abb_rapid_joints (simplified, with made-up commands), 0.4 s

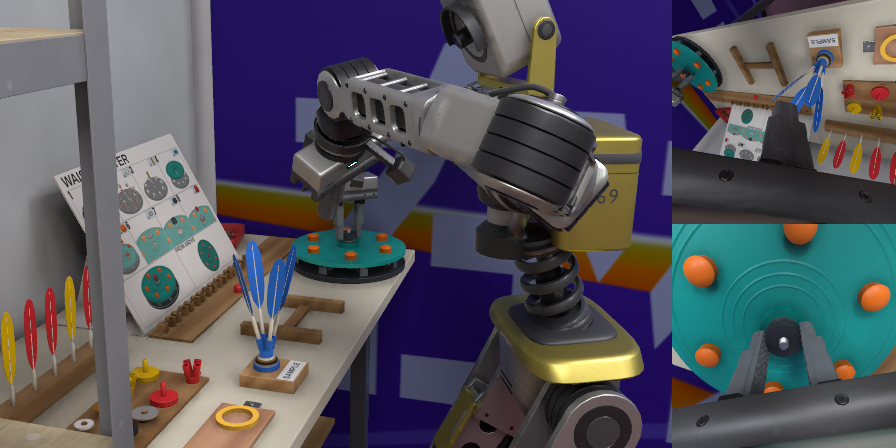R joints 94 119 -106 116 -97 79 -109, 205 -520 71, 0 0 -100, 95 30 0, 30. L joints 128 63 -105 133 -54 59 -164, 310 99 291, 6 -57 -82, 77 55 -33, 0. Torso joints 398. Base. Camera 416 1164 582, -10 -95 -28, -99 11 1
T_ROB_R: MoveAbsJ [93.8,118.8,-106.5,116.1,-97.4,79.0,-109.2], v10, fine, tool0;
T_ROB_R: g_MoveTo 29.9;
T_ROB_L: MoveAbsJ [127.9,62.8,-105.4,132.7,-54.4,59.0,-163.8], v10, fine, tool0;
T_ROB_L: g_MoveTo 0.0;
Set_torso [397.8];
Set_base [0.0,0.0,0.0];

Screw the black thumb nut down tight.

T_ROB_R: MoveAbsJ [95.5,119.3,-107.3,116.3,-97.9,79.9,-65.3], v20, fine, tool0;
T_ROB_R: g_MoveTo 0.0;
T_ROB_L: MoveAbsJ [128.0,62.8,-105.3,132.7,-54.2,59.1,-163.8], v10, fine, tool0;
